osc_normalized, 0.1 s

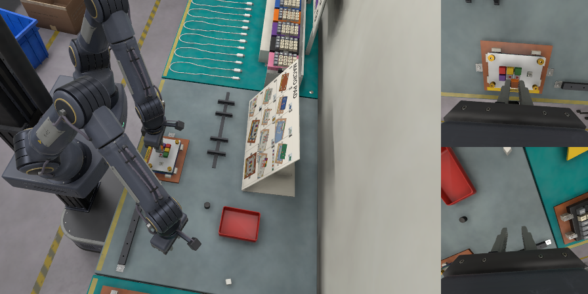R 473 -342 927, 0 0 -100, -34 -94 0, 30. L 336 -5 882, 0 1 -100, -1 -100 -1, 17. Base. Camera 636 -608 1912, -7 53 -85, 99 16 2

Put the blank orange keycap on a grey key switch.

[0.000, 0.000, 0.000, 0.000, 0.000, 0.000, 0.45, 0.003, -0.004, -0.019, -0.007, 0.009, 0.005, 0.78, 0.000, 0.000, 0.000]
